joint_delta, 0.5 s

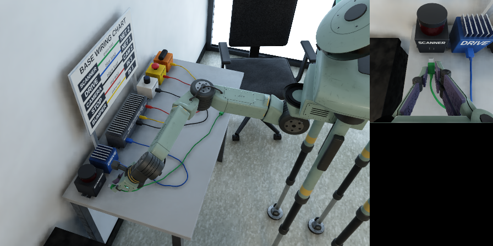R joints -3 98 -93 83 -118 85 87, 788 413 62, 60 1 -80, 1 -100 0, 16. Torso joints 600. Base. Camera 350 918 1093, 22 -63 -74, -95 -32 0

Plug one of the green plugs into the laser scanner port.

R488489489443488472474484
